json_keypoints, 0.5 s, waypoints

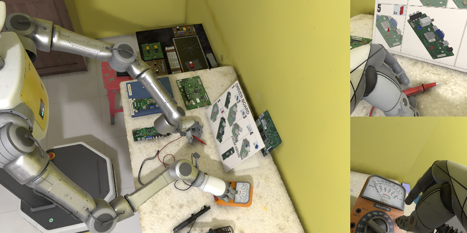R 759 -401 105, 43 -20 -88, 67 -59 46, 12, tips 15 30 135, 16 71 135, 7 47 80, -11 43 71. L 733 -82 7, 33 -38 -86, -76 -65 0, 13, tips 16 -31 122, 18 -72 123, 6 -47 80, -11 -43 71. Base. Camera 437 -728 1279, 14 53 -84, 97 -22 3
{"right": {"points": [707.5, -377.4, 210.6, 748.7, -391.4, 97.6, 770.3, -410.3, 112.4], "thumb": [15.2, 30.5, 134.5], "index": [16.3, 70.7, 135.3], "middle": [6.8, 47.2, 80.5], "ring": [-10.7, 43.4, 71.4]}, "left": {"points": [693.2, -36.1, 110.3, 720.2, -92.4, 6.6, 745.0, -71.3, 6.6], "thumb": [16.4, -30.7, 122.2], "index": [17.6, -72.1, 123.5], "middle": [6.5, -46.7, 80.2], "ring": [-10.7, -43.3, 71.2]}, "base": [0.0, 0.0, 0.000]}

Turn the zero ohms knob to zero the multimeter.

{"right": {"points": [707.9, -378.1, 210.5, 749.1, -392.0, 97.5, 770.8, -411.0, 112.4], "thumb": [15.3, 30.3, 134.6], "index": [16.0, 71.1, 135.6], "middle": [6.6, 46.9, 80.2], "ring": [-10.7, 43.4, 71.5]}, "left": {"points": [693.1, -35.7, 107.8, 723.2, -89.8, 4.2, 742.5, -73.3, 4.3], "thumb": [17.5, -36.0, 122.1], "index": [18.6, -68.1, 123.5], "middle": [6.7, -46.7, 79.6], "ring": [-10.7, -43.1, 70.9]}, "base": [-0.1, -0.5, 0.000]}
